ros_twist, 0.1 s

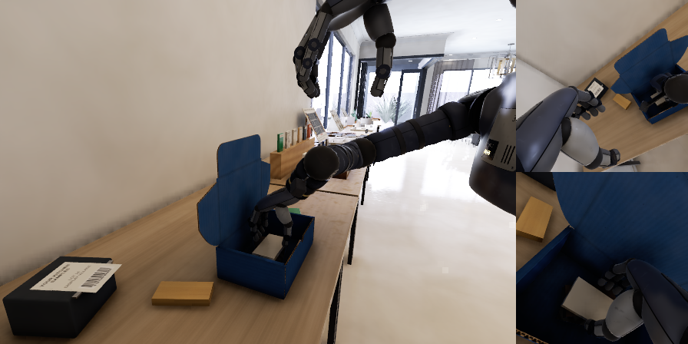R 583 93 909, 1 0 -100, 99 -15 1, 57, tips 15 10 124, 21 82 126, 5 82 126, -12 81 122, -27 77 109. L 447 265 1246, 0 0 -100, -99 12 0, 64, tips 15 -7 124, 21 -85 126, 4 -86 125, -12 -87 122, -27 -91 108. Base. Camera 456 640 1228, 27 -93 -26, -96 -28 0

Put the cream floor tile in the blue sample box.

right_twist: {linear: {x: -0.023, y: -0.041, z: 0.204}, angular: {x: 0.09, y: -0.04, z: 0.09}}
right_gripper: {position: 0.065}
right_thumb: {thumb_x: 0.000, thumb_y: 0.000, thumb_z: 0.000}
right_index: {index_x: 0.000, index_y: 0.000, index_z: 0.000}
right_middle: {middle_x: 0.000, middle_y: 0.000, middle_z: 0.000}
right_ring: {ring_x: 0.000, ring_y: 0.000, ring_z: 0.000}
right_little: {little_x: 0.000, little_y: 0.000, little_z: 0.000}
left_twist: {linear: {x: 0.085, y: -0.098, z: -0.036}, angular: {x: -0.17, y: -0.06, z: -0.04}}
left_gripper: {position: 0.043}
left_thumb: {thumb_x: 0.000, thumb_y: -0.029, thumb_z: 0.000}
left_index: {index_x: 0.000, index_y: 0.039, index_z: 0.000}
left_middle: {middle_x: 0.000, middle_y: 0.041, middle_z: 0.000}
left_ring: {ring_x: 0.000, ring_y: 0.041, ring_z: 0.000}
left_little: {little_x: -0.001, little_y: 0.042, little_z: 0.001}
cmd_vel: {linear: {x: 0.000, y: 0.000}, angular: {z: 0.00}}
